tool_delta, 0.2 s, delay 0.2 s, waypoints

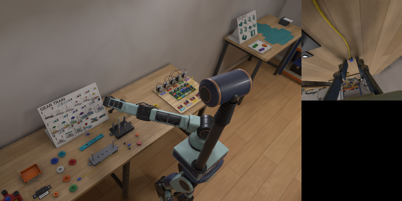R -35 1360 1244, 53 71 46, -65 0 76, 32. Base. Camera 1384, 7 71 70, 100 -9 0

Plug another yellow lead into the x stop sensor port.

R503500506500500500490 B500500500
